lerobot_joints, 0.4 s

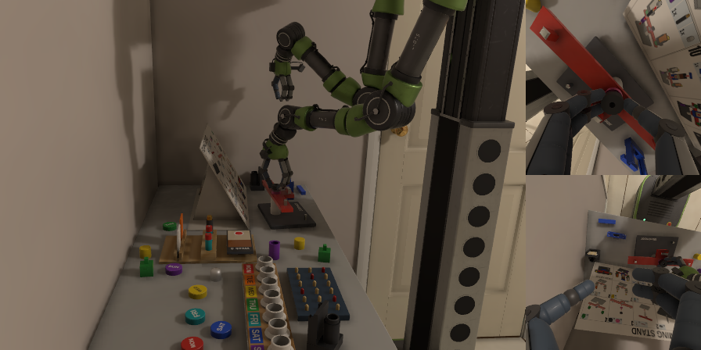R joints 25 -3 135 -30 -102 -145, 370 -418 365, -1 0 -100, -26 97 0, 46, tips 0 -32 130, 12 31 131, -12 31 131. L joints -53 15 70 -10 -50 -164, 407 -192 117, -4 5 -100, 75 -65 -7, 24, tips 0 21 145, 12 -20 146, -12 -20 147. Torso joints 802. Base. Camera 586 1264 578, -9 -96 -28, -100 9 2
{"right_j1.pos": 25.3, "right_j2.pos": -2.6, "right_j3.pos": 134.8, "right_j4.pos": -30.1, "right_j5.pos": -102.1, "right_j6.pos": -144.8, "right_grip.pos": 37, "right_thumb_x.pos": 0.0, "right_thumb_y.pos": -32.1, "right_thumb_z.pos": 129.6, "right_index_x.pos": 11.5, "right_index_y.pos": 31.2, "right_index_z.pos": 131.0, "right_middle_x.pos": -11.5, "right_middle_y.pos": 31.0, "right_middle_z.pos": 131.1, "left_j1.pos": -53.2, "left_j2.pos": 14.8, "left_j3.pos": 70.4, "left_j4.pos": -10.0, "left_j5.pos": -50.1, "left_j6.pos": -164.1, "left_grip.pos": 19, "left_thumb_x.pos": 0.0, "left_thumb_y.pos": 21.4, "left_thumb_z.pos": 145.2, "left_index_x.pos": 11.5, "left_index_y.pos": -19.8, "left_index_z.pos": 146.3, "left_middle_x.pos": -11.5, "left_middle_y.pos": -19.8, "left_middle_z.pos": 146.8, "t1.pos": 802.5, "forward.pos": 0.0, "left.pos": 0.0, "turn_left.pos": 0.0}

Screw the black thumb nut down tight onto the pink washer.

{"right_j1.pos": 25.3, "right_j2.pos": -2.6, "right_j3.pos": 134.8, "right_j4.pos": -30.1, "right_j5.pos": -102.1, "right_j6.pos": -144.8, "right_grip.pos": 37, "right_thumb_x.pos": 0.0, "right_thumb_y.pos": -32.2, "right_thumb_z.pos": 129.8, "right_index_x.pos": 11.5, "right_index_y.pos": 31.3, "right_index_z.pos": 130.9, "right_middle_x.pos": -11.5, "right_middle_y.pos": 31.1, "right_middle_z.pos": 131.0, "left_j1.pos": -56.8, "left_j2.pos": 19.0, "left_j3.pos": 65.4, "left_j4.pos": -33.3, "left_j5.pos": -68.4, "left_j6.pos": -111.9, "left_grip.pos": 28, "left_thumb_x.pos": 0.0, "left_thumb_y.pos": 27.9, "left_thumb_z.pos": 145.4, "left_index_x.pos": 11.5, "left_index_y.pos": -25.7, "left_index_z.pos": 146.4, "left_middle_x.pos": -11.5, "left_middle_y.pos": -26.7, "left_middle_z.pos": 146.9, "t1.pos": 802.6, "forward.pos": 0.1, "left.pos": 0.2, "turn_left.pos": 0.0}
